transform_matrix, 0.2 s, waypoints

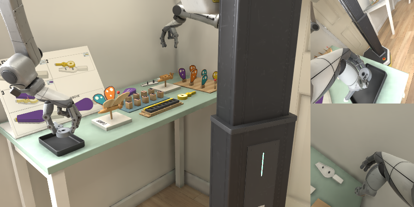R 755 -80 200, 0 0 -100, 88 47 0, 62, tips 12 12 134, 25 90 135, 7 90 135, -11 44 71. L 125 555 67, 0 -1 -100, 13 99 0, 39, tips 14 -22 134, 26 -77 136, 7 -77 135, -11 -47 60. Base. Camera -818 555 465, 89 -30 -34, -33 -94 -4
right matrix: -0.469 0.883 0.003 0.755 0.883 0.469 -0.003 -0.080 -0.004 0.002 -1.000 0.200; gripper: 0.062; thumb: 0.012 0.012 0.134; index: 0.025 0.090 0.135; middle: 0.007 0.090 0.135; ring: -0.011 0.044 0.071
left matrix: -0.991 0.130 0.003 0.125 0.130 0.991 -0.005 0.555 -0.003 -0.005 -1.000 0.067; gripper: 0.039; thumb: 0.014 -0.022 0.134; index: 0.026 -0.077 0.136; middle: 0.007 -0.077 0.135; ring: -0.011 -0.047 0.060
base: 0.000 0.000 0.000

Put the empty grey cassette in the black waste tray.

right matrix: -0.469 0.883 0.003 0.755 0.883 0.469 -0.002 -0.080 -0.003 0.002 -1.000 0.200; ring: -0.011 0.043 0.071
left matrix: -0.991 0.130 0.003 0.124 0.130 0.991 -0.006 0.556 -0.004 -0.005 -1.000 0.063; gripper: 0.024; thumb: 0.014 -0.038 0.131; index: 0.025 -0.069 0.134; middle: 0.007 -0.070 0.133
